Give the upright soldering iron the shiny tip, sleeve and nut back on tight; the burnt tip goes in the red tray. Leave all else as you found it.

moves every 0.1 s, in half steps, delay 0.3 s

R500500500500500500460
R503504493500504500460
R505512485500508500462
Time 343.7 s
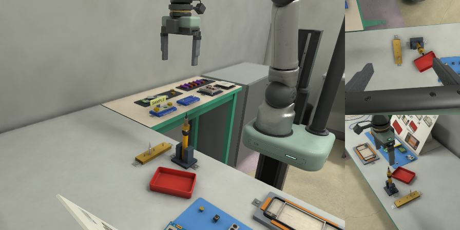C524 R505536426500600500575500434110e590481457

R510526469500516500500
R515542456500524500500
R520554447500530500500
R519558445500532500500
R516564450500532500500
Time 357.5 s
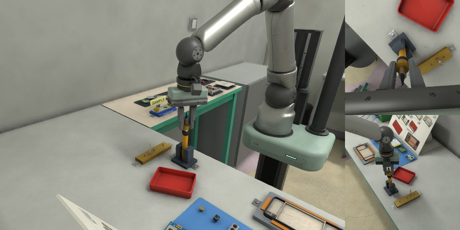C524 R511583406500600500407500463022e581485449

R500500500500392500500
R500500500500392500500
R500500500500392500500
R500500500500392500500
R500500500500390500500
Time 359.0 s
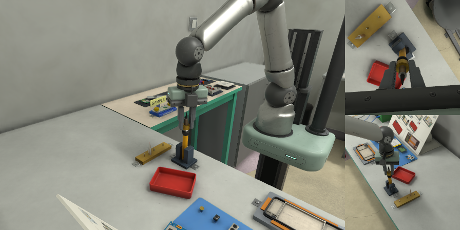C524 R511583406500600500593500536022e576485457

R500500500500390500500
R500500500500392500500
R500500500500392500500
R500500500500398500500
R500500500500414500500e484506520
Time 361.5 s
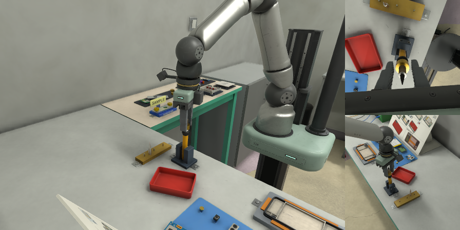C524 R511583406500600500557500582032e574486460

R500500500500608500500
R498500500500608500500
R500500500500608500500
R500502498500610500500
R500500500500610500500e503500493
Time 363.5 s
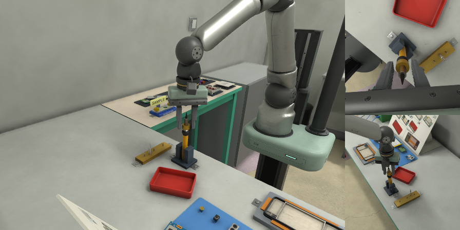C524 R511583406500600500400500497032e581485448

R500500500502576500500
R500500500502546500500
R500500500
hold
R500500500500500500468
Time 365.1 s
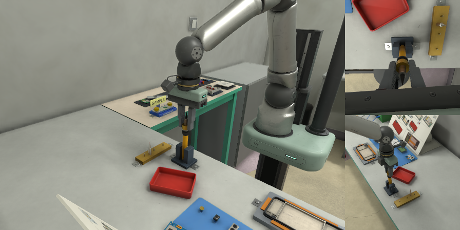C524 R511583406500600500415500553022e582485446

R500500500500390500500
R500500500500392498500
R500500500500392500500
R500500500500392500500
R500500500500390498500
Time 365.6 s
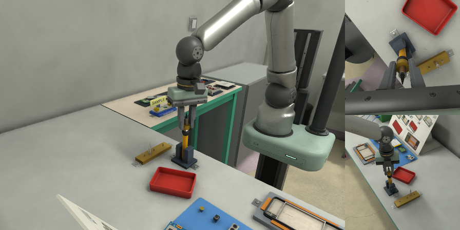C524 R511583406500600500411500454022e581485449

R500500500500390500500
R500500500500392500500
R500500500500392500500
R500500500500392500500
R500500500500390500500
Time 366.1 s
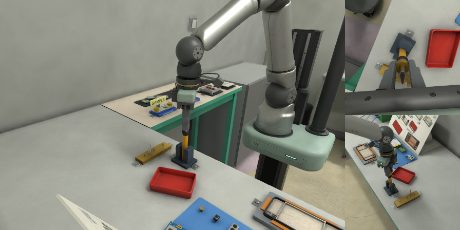C524 R511583406500600500495500400022e579485452

R500500500500390500500
R500500500500392500500
R500500500500392500500
R500500500500390500500
R500500500500390500500
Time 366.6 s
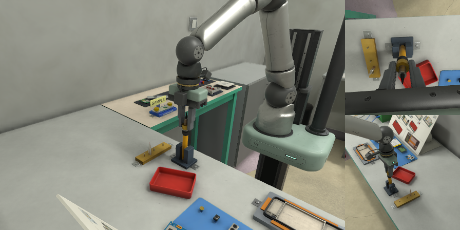C524 R511583406500600500584500446022e577485454

R500500500500392500500
R500500500500392500500
R500500500500392500500
R500500500500392500500e485504517
R500500500500390500500
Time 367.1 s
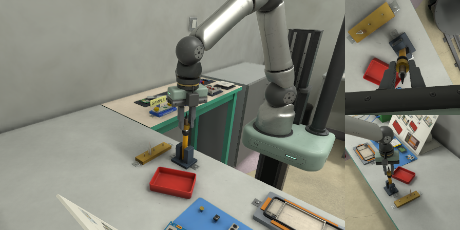C524 R511583406500600500589500545022e576485457

R500500500500390500500
R500500500500392500500
R500500500500394500500
R500500500500408500500
R500500500500428500500e482506520
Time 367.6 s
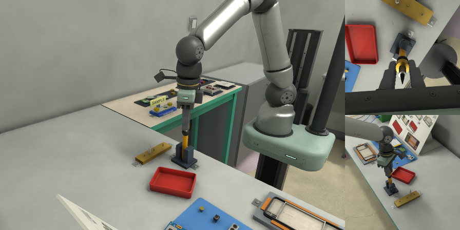C524 R511583406500600500505500600022e572486462

R500500500500454500500e479508525
R500500500500480500500
hold
hold
R500500500500500500510
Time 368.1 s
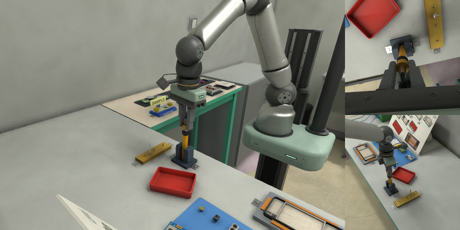C524 R511583406500600500435500576022e568488467

hold
hold
hold
R500500500500508500500
R500500500500534500500
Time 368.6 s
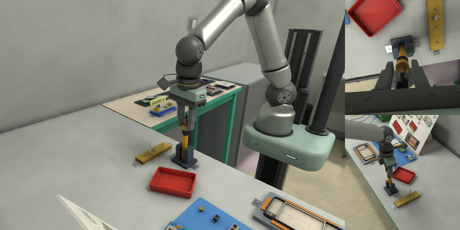C524 R511583406500600500433500574032e568488467

R500500500500564500500
R500500500500588500500
R500500500500602500500
R502500500500608500500
R500500500502608500500
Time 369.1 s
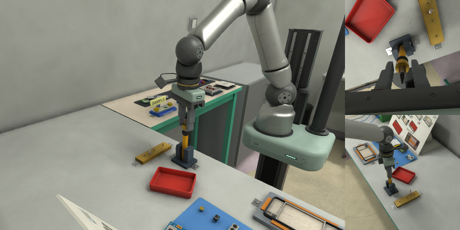C524 R511583406500600500455500589032e569487466

R500498500502608500500
R500500500500608500500
R500500500500608500500
R500500500500608500500
R500500500500608500500
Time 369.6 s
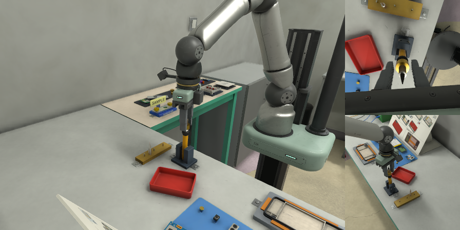C524 R511583406500600500552500586032e573486460

R500500500500610500500
R500500500502610500500
R500500500502608500500
R500500500500608500500e503500495
R500500500500608500500
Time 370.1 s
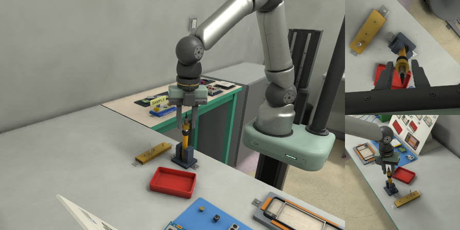C524 R511583406500600500599500488032e576485456

R500500500500608500500
R500500498500608500500
R500500500500610500500
R500500500500610500500
R500500500500608500500
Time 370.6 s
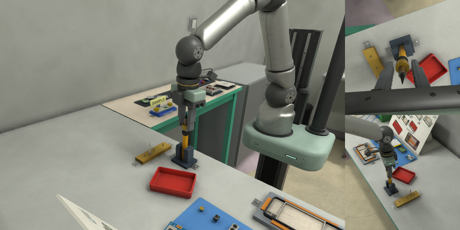C524 R511583406500600500549500413032e577485454

R500500500500608500500
R500500500500608500500
R500500500500608500500
R500500500500608500500
R500500500502610500500
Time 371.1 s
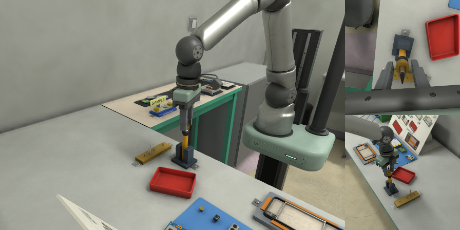C524 R511583406500600500449500414032e580485451

R500500500502610500500
R500500500500608500500
R500500500500608502500
R500500500500606502500e504500497
R500500500500592500500
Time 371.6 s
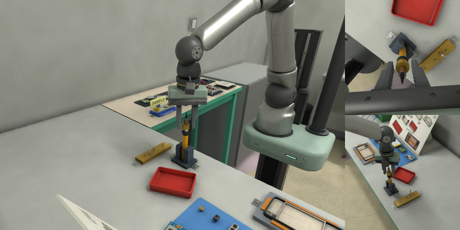C524 R511583406500600500401500511032e582485447

R498500502500570500500e508502488
R502500498500538500500
R502500500500512500500
hold
R500500500500500500467
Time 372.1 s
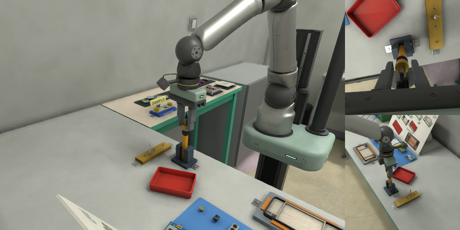C524 R511583406500600500438500579032e583485445

hold
hold
hold
R500500500500492500500
R500500500500466500500
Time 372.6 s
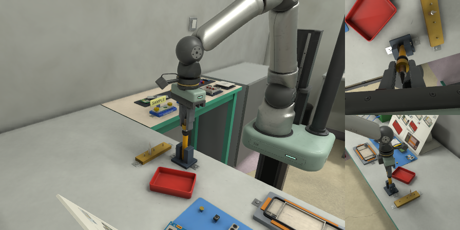C524 R511583406500600500443500582022e583485445

R500500500500436500500
R500500500500412500500
R500500500500398500500
R500500498500392500500
R500500498500392500500
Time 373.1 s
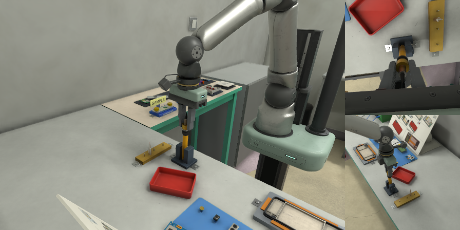C524 R511583406500600500424500565022e583485446

R500500498500392500500
R500500500500390500500
R502500500500390500500
R502500500500392500500
R502500500500392500500
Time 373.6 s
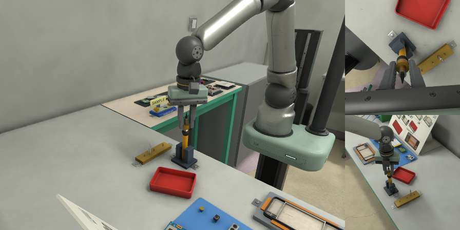C524 R511583406500600500408500460022e581485449

R502500500500392500500
R502500500500390500500
R502500500500390500500
R502500500500392498500
R502500500500392498500
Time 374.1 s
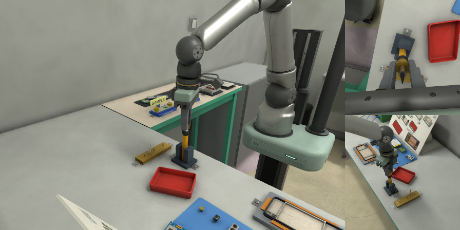C524 R511583406500600500478500402022e580485451

R502500500500392500500
R502500500500390500500
R502500500500390498500
R500500502500392498500
R500500502500392500500e487500517
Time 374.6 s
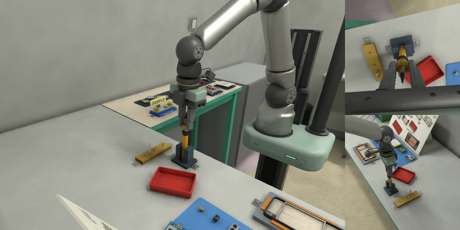C524 R511583406499600500574500432022e578485453

R500500500500392500500
R500500500500390498500
R500500500500390500500
R500500500500392500500
R500498500500392500500
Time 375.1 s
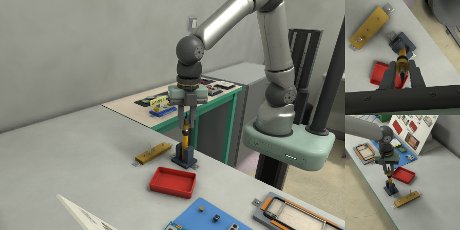C524 R511583406500600500592500539022e575485458

R500498500500392500500
R500498500500392500500
R500496500500390500500
R500496500500396500500
R500496500500418500500
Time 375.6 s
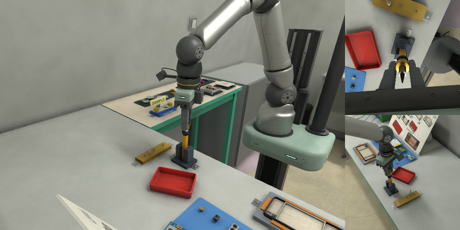C524 R511583406500600500512500599022e573486461

R500498500500438500500e484508520
R500500500500456500500e476512530
R500500500500480500500
R500500500
hold
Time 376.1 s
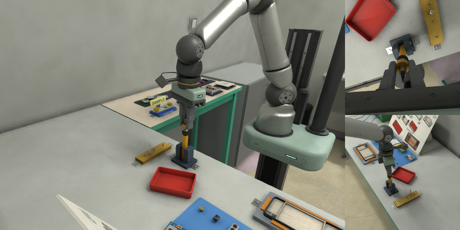C524 R511582406500600500441500581022e570487465

R500500500500500500500
hold
R500502500e491504508
R500504500500500500510
hold
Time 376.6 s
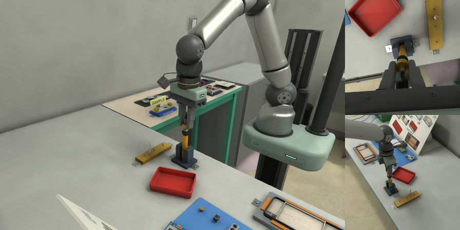C524 R511582406500600500434500575022e568488467

hold
hold
R500496500500504500500
R500490500500510500500
R500484500500516500500
R500484500500518500500
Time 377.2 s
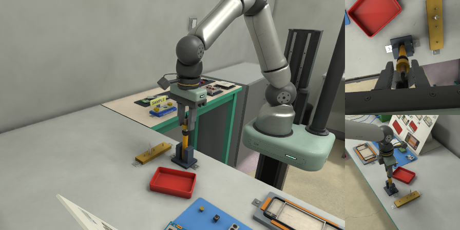C524 R511582406500600500434500575032e567488468

R500486500500534500494
R500492500500566500500
R500496500500590500500
R500496500500598500500
R500496500500580500500
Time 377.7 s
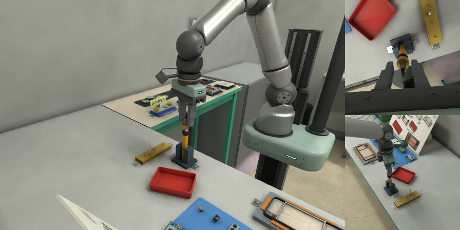C524 R511579406500600500449500586032e570487467

R500498500500540500500
hold
hold
hold
hold
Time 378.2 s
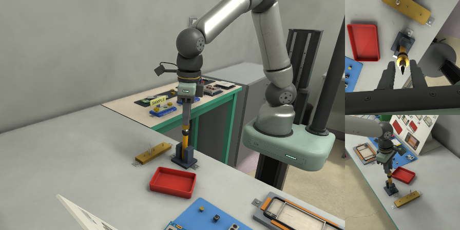C524 R511578406500600500517500599026e573486464

hold
R500500500500500500482
hold
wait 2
R500494500
R500480500
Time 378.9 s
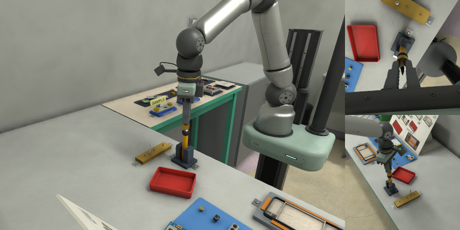C524 R511578406500600500517500598011e573486464

R500456500
R500426500
R495424505
R485454515
R473494526
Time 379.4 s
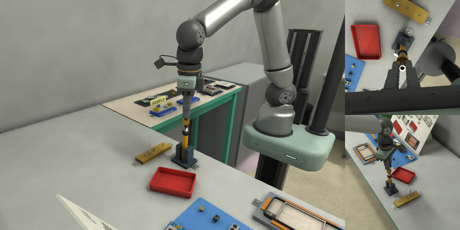C524 R511571406500600500517500598011e575485464

R459530539
R451554547
R453568547
R460578541
R464582534e450524517
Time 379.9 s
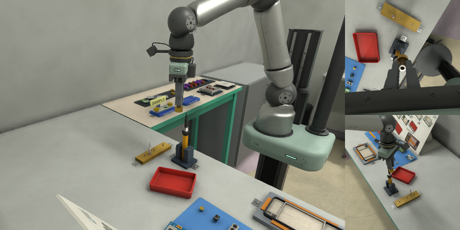C524 R504567413500600500517500598011e575485465

R469584529
R476586523
R486576513
R493554508
R498530502
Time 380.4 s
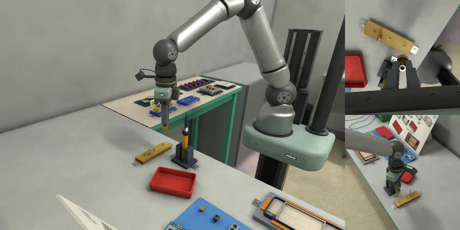C524 R494589424500600500517500599011e562491469

hold
hold
hold
R500500500
R500508500
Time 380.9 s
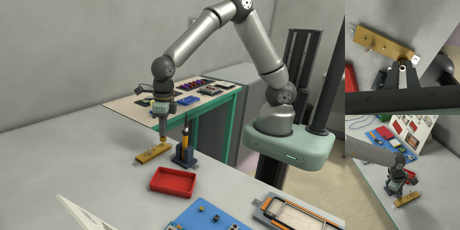C524 R492600425500600500517500599011e556495470

R500526500
R500536500
R500532498
R502522500
hold
R500502500
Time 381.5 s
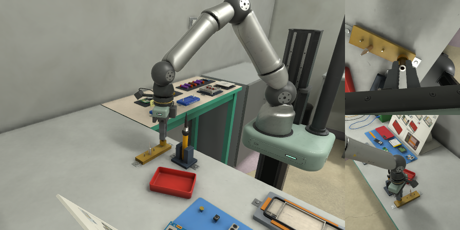C524 R492604425500600500517500599011e554496469

hold
hold
R500500500500500500513
hold
hold
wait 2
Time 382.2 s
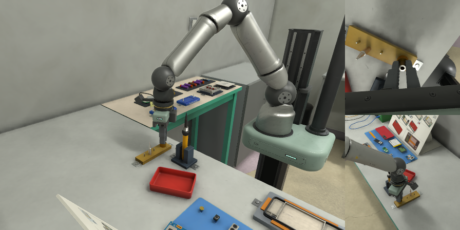C524 R493607425500600500517500598011e553497469

hold
R500490500
R500472500
R502450500
R505428495
